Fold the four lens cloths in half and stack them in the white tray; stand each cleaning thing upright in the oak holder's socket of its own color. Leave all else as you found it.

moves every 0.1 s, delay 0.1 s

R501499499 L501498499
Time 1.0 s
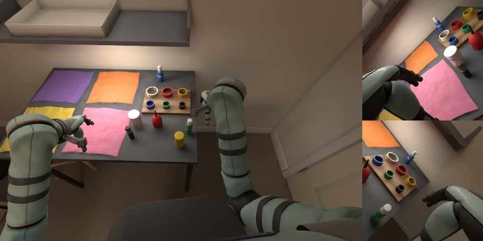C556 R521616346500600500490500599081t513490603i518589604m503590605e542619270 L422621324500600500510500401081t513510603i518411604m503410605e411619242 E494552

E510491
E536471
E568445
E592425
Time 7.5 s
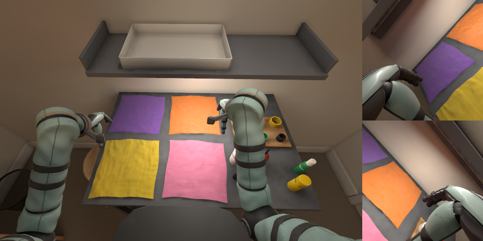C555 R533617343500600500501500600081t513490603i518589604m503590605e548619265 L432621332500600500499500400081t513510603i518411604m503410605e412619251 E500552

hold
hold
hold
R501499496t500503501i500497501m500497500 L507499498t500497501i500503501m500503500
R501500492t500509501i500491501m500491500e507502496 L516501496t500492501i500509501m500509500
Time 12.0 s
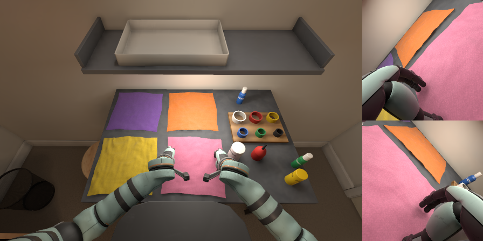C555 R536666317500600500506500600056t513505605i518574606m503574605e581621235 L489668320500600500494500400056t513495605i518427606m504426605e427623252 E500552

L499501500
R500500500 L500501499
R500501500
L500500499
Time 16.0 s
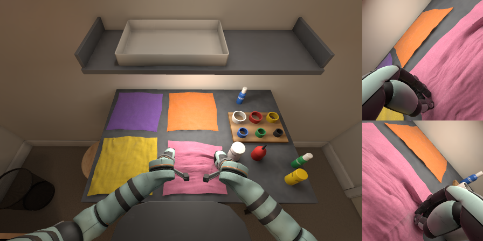C555 R536669318500600500506500600000t515540600i517550604m503547603e581621236 L489668321500600500494500400004t513468605i518453606m503451606e427623253 E500552

Ri500482493 Lt500494500i500506500m500501500
Rt501516492m500492497 Lt500493499i500506499
Ri497482492 L499502498500500500500t500494499i500506498
Rt501517491i497481492m501493497 Lt501490497i499506498m501504499
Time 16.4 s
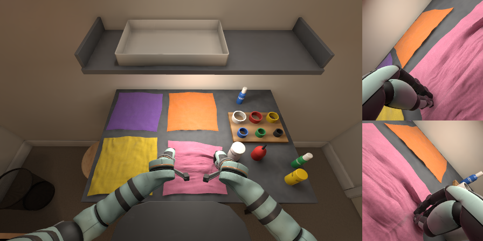C555 R536669318500600500506500600000t515541600i519550605m503545604e581621236 L489668321500600501494501400000t513464605i518457606m503451606e427623253 E500552

Rm501493497 Lt502480491i498513494m501508496
Lt504470484i498519490m501512495
Rt501518490i499480491m500492496 Lt504469482i498521489m500510495
Lt506472484
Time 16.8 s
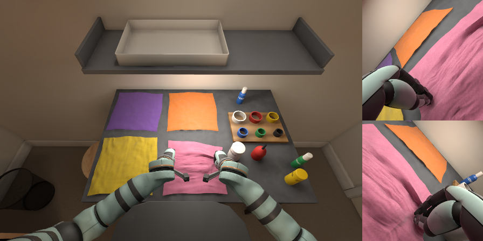C555 R536669318500600500506500600000t514540601i516550605m503544604e581621236 L489669321500600501494501400000t510457603i518459605m503455604e427623252 E500552

Ri499480491 Li498519490
L500500499t506476486m501508496
hold
hold
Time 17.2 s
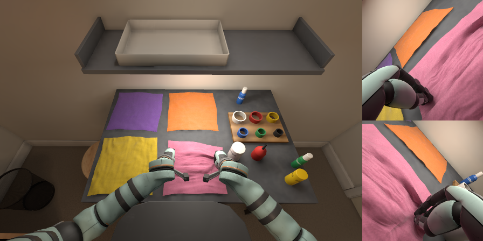C555 R536669318500600500506500600000t515540601i519549605m503543604e581621236 L489669321500600500494500400000t510456602i518461604m502456604e427623252 E500552

hold
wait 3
R501498499 L500498499
R501496499 L500495499
R500493499t502519490 L500492499
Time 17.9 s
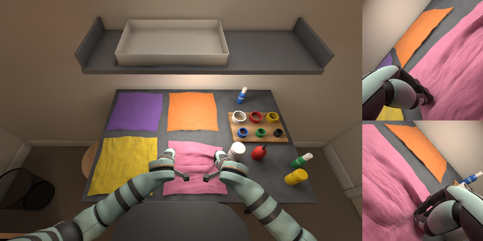C555 R537668317500600500506500600000t515540601i519549605m503543603e581621235 L489668320500600500494500400000t510456602i518461604m502456604e427623252 E500552

R500491499 L500491499
R500490499 L500490499
R500490500i498479490m501493496 L500490499
R499490500 L500490500t505484491i498512494m501505498
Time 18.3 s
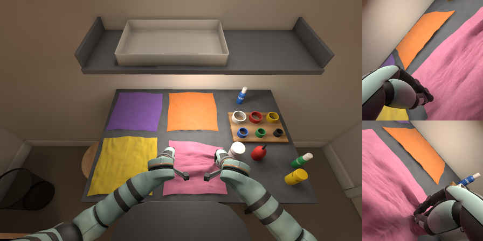C555 R537664318500600500506500600000t514541601i518550606m503543603e581621235 L489664320500600500494500400000t510456602i518461604m502456604e428623251 E500552

R499491499 L500491500t503491495i500507497m501502499
R500495499 L500494500t502499499i500502500m501500501
Lt500504501i500498501m500499501
Lt500503500
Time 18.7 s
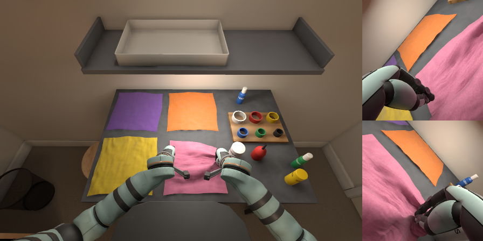C555 R536662317500600500506500600000t514541601i517550606m502543603e580621235 L489662320500600500494500400000t511459603i519460605m503454605e428623251 E500552

hold
Li500501500
hold
R500498499 L499497498t500510502i502492502m499492502
L500495498t500529503i503475504m499476502
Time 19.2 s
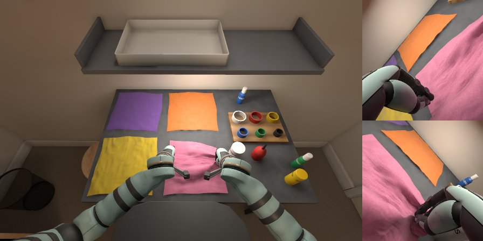C555 R536662317500600500506500600000t514541601i517550606m502543603e580621235 L489662320500600500494500400000t510461602i519460605m503454605e428623251 E500552

L501494497501500500500t499539501i502462502m500467500
L501493496t501534499i499469499
L501494494m501485498
L501497493t502509499i497491498m501494499
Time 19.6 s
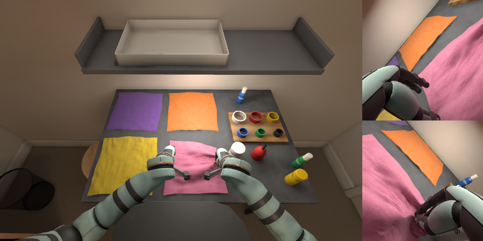C555 R537662317500600500506500600000t514541601i517550606m502543603e580621235 L489660319500600501494501400062t510498604i521424607m502422606e428623250 E500552

L502499493
L502501493
L501503494
L500505496t501500500i499500499
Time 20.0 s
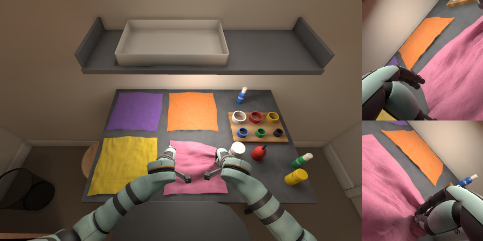C555 R537662317500600500506500600000t514541601i517550606m502543603e580621235 L490661316500600501494501400072t512503604i519418606m503418606e429624248 E500552

L500506498e496499502
L500506499
L499506499
L500506499501500500500
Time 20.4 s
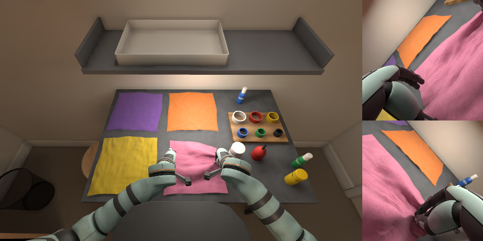C555 R537662317500600500506500600000t514541601i517550606m502543603e580621235 L490664316500600501494501400072t513503604i518418605m503418606e427623248 E500552

L500505499
L500504499
L500503500
L500501500
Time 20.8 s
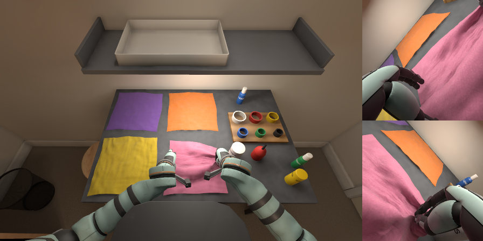C555 R537662318500600500506500600000t514541601i517550606m502543603e580621235 L490667316500600502494502400072t513503604i518418605m503418606e427623248 E500552

hold
hold
hold
L500500499
L500501499
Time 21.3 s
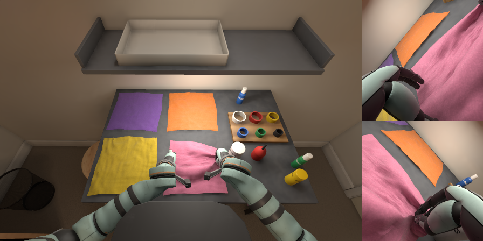C555 R537662317500600500506500600000t514541601i517550606m502543603e580621235 L490667316500600502494502400072t513503604i518418605m503418606e427623248 E500552

L499501500
L499501500
L500501500
L500501499
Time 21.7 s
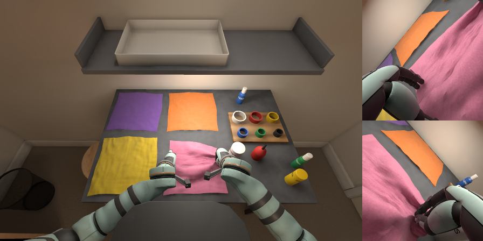C555 R537662317500600500506500600000t514541601i517550606m502543603e580621235 L490668316500600502494502400072t513503604i518418605m503418606e427623248 E500552

L500501499
L500501499t500500501
hold
Lm501500500
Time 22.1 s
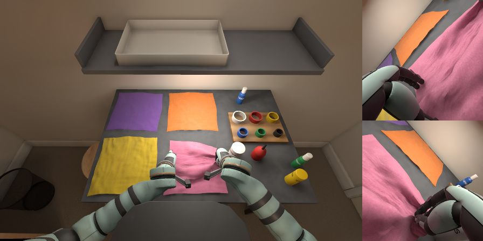C555 R537662318500600500506500600000t514541601i517550606m502543603e581621235 L490669316500600502494502400072t512503605i518418605m503418605e427623249 E500552

hold
hold
Lt500497500i500506500m500505500
hold
Li500505500
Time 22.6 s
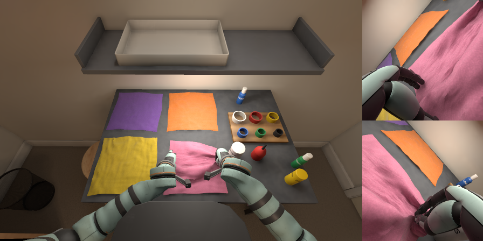C555 R537662318500600500506500600000t514541601i517550606m502543603e580621235 L490669316500600502494502400069t512502605i518423605m503420605e427623249 E500552

Lt501496500i500505500m500505500
Li500506500
Lt501495500m500505500
Lt501494500i500505500m500505500
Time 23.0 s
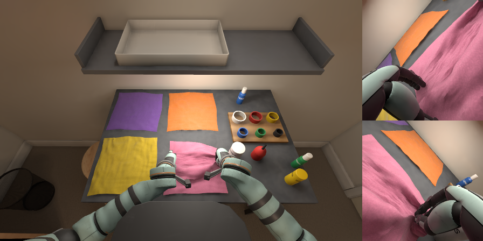C555 R537662318500600500506500600000t514541601i517550606m502543603e581621235 L490669316500600502494502400064t512502604i518429605m503422605e427623249 E500552

Li500505500m500505500
Lt500493500i500505500m500505500
Lt500493500i500505500m500505500
Lt500497500i500505500m500505500
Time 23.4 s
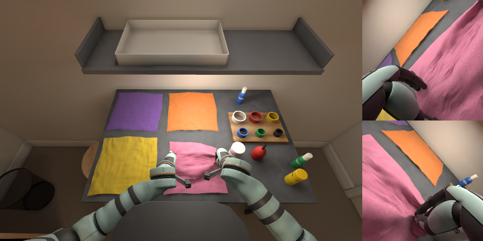C555 R537662318500600500506500600000t514541601i517550606m502543603e580621235 L490669316500600502494502400058t512499604i518434605m503425605e427623249 E500552

Li500505500m500505500
Li500505500m500505500
Li500505500m500505500
Li500505500m500505500
Li500506500m500505500
Li500506500m500505500
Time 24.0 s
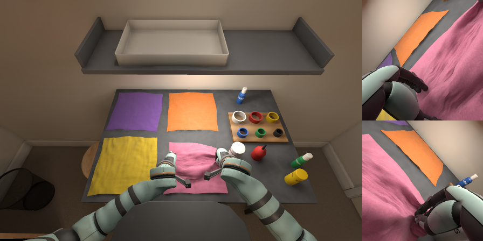C555 R537662318500600500506500600000t514541601i517550606m502543603e580621235 L490669316500600502494502400053t512499604i518437606m503430605e427623249 E500552

Li500502499m500505500
Lm500505500
Lm500505500
Lm500505500
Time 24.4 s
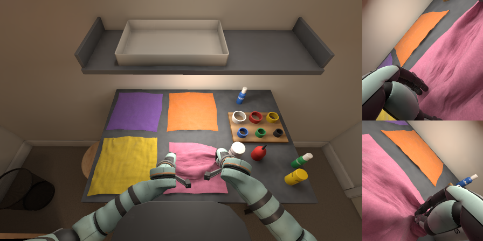C555 R537662318500600500506500600000t514541601i517550606m502543603e580621235 L490669316500600502494502400048t512498604i518439605m503435606e427623249 E500552

Li500499501
Lt501490501i500503500m500503500
Lt501478499i500511498m500507498
Lt502466495i499518494m500511497
Lt503464493i499517494m501511497
L499501502500500500500t503469491i499514495m501510497
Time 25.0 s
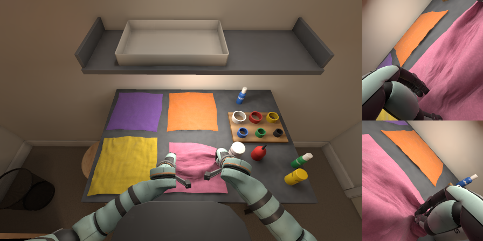C555 R537662318500600500506500600000t514541601i517550606m502543603e580621236 L490669316500600502494502400010t514473602i517455601m503445603e427623249 E500552

Lt502482493i500511497m500510498
L500500500i500512496m500509498
Lt501485494i500513496m500507500
L499501499t501483493i500515495m500506500
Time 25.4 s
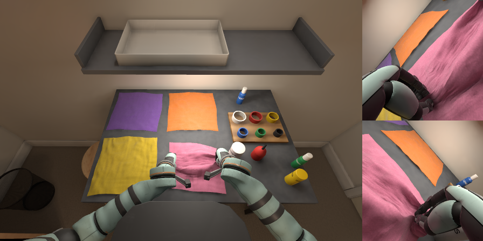C555 R537662318500600500506500600000t514541601i517550606m502543603e580621235 L490669316500600502494502400001t514469601i516457602m504455601e427623249 E500552

Lt502481492i500516494m500505500
Lt503479491i501517493m500506499
Lt502477490i500518492m500507498
Lt502476489i498519491m500507497
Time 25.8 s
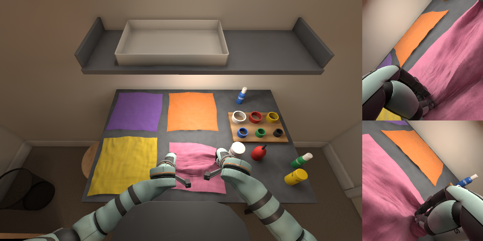C555 R537662318500600500506500600000t514541601i517550606m502543603e580621235 L490669316500600502494502400000t514470603i517459604m503458603e427623249 E500552

Lt502475488i498520490m501508497
Lt502474488i498520490
L500501498t502473487m501507497
Li497520489
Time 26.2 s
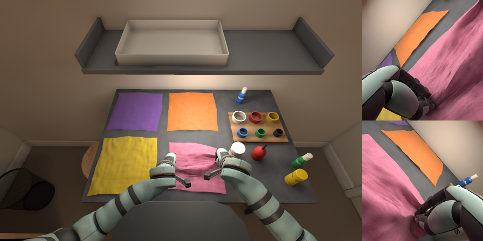C555 R537662317500600500506500600000t514541601i517550606m502543603e581621235 L490669316500600502494502400000t515471603i518460605m505459603e427623249 E500552

Lm499508496
Lt502472487
hold
L500501499
hold
Li497521488
L500500499
L500498499
L500496500
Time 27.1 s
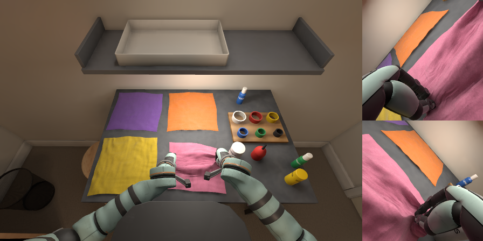C555 R537662318500600500506500600000t514541601i517550606m502543603e581621235 L490669316500600502493502400000t515470604i518460605m506460604e427623249 E500552

L500492501m499508496
L500489501499500500500
L500489500t502472486
L500490500t502471486m502507496
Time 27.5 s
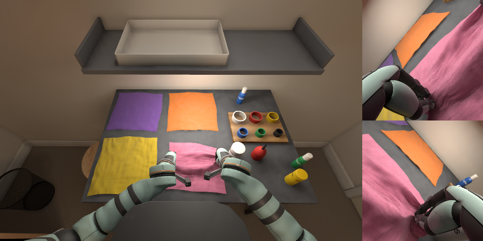C555 R537662317500600500506500600000t514541601i517550606m502543603e580621235 L490665316500600500493500400000t515470604i518460605m502462603e428623248 E500552

L499491500m502507496
L500493500
L500494500
L500496500499499500500m501508496
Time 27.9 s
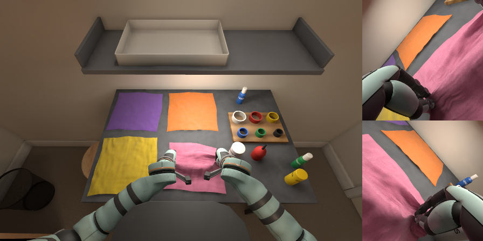C555 R537662317500600500506500600000t514541601i517550606m502543603e580621235 L490662317500600500493500400000t515470604i518459605m503461604e429623248 E500552

hold
L500499499500500500500
hold
hold
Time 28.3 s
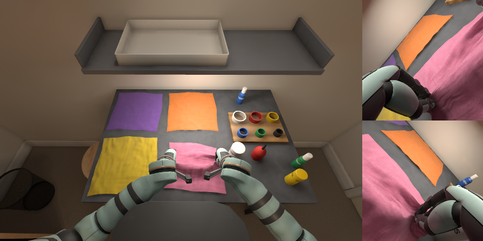C555 R537662317500600500506500600000t514541601i517550606m502543603e580621235 L490662317500600500494500400000t515470604i518459605m505461604e429624248 E500552

L499498500m499508495
R500496500 L499496500
R499492500 L500492500
R499487499 L500487499
R499481499 L499481499
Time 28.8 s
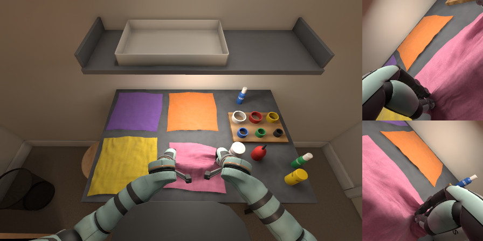C555 R536660318500600500506500600000t514541601i517550606m502543603e580621235 L490660317500600500494500400000t515470604i518459605m504461604e430624248 E500552

R499477499 L498478500e500500504
R499477499 L498477500e496499510
R498477500 L498477501e495498512
R497476501 L498477501e496497513
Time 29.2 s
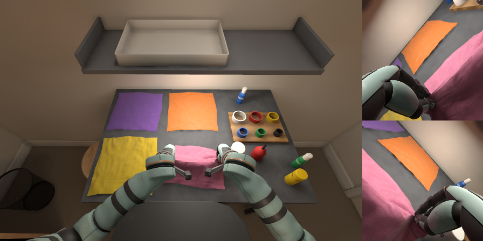C555 R536651318500600500506500600000t514541601i517550606m502543603e577622235 L489651317500600500494500400000t515470604i518459605m504461604e429623251 E500552

R498477500 L497477500e496497513
R498477500 L497477500e497498513
R497476500e491502507 L497477501e501498510
R496476500e494501510 L497477501e504499507
